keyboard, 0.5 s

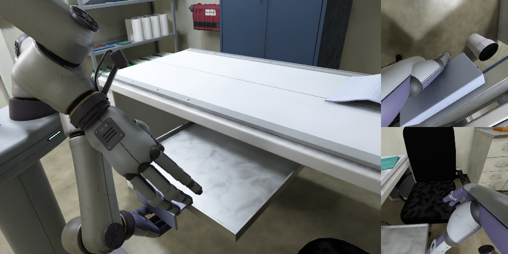R -49 282 369, 47 80 36, 47 12 -88, 106, tips 16 -12 136, 28 115 137, 6 116 138, -18 116 134. L -88 511 543, 68 -16 72, -11 -99 -12, 0, tips 70 -106 87, 23 -52 105, 6 -53 110, -12 -49 104. Camera 1133, -3 48 88, 100 7 0

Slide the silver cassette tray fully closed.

L> d76 f1 w81 thumb 2 2 1
